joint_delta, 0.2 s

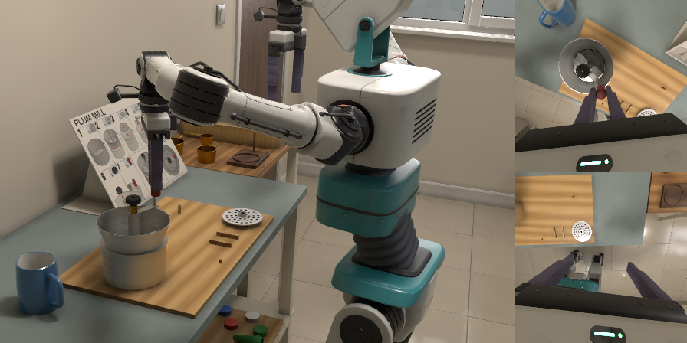R joints 134 38 -97 109 129 -98 72, 345 -141 356, 0 0 -100, 0 -100 0, 128. L joints 129 58 -122 106 -71 87 87, 430 309 222, 0 0 -100, 71 -71 0, 24. Torso joints 380. Base. Camera -384 1357 738, 44 -83 -34, -87 -49 5

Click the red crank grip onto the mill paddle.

R500499500499500500500500 L499505498501499501497477 B500500500
